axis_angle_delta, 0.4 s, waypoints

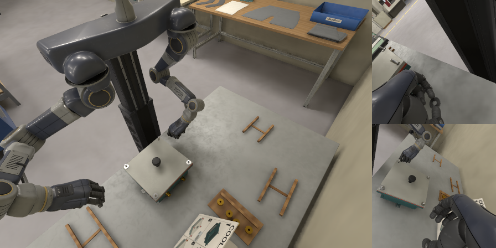R 266 -436 322, 0 -1 -100, 26 97 -1, 40, tips 15 19 124, 21 74 126, 4 74 125, -13 75 122, -28 76 109. L 133 58 38, 0 1 -100, 42 91 1, 8, tips 18 -30 107, 18 -62 108, 7 -45 64, -10 -41 57, -22 -42 52. Base. Camera 654 -360 916, -47 45 -76, 73 68 -5

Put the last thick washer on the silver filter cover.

right position: 0.0 0.0 0.0; gripper: 4.0; thumb: 0.0 0.0 0.0; index: 0.0 -0.1 0.0; middle: 0.0 0.0 0.0; ring: 0.0 0.0 0.0; little: 0.0 0.0 0.0
left position: 0.0 -0.1 3.6; rotation: 0.66 0.75 -0.02 3.5; gripper: 0.0; thumb: 0.0 -0.2 -0.2; index: 0.1 0.5 -0.1; middle: 0.0 0.0 0.0; ring: 0.0 0.0 0.0; little: 0.0 0.0 0.0
base: 0.0 0.0 0.0
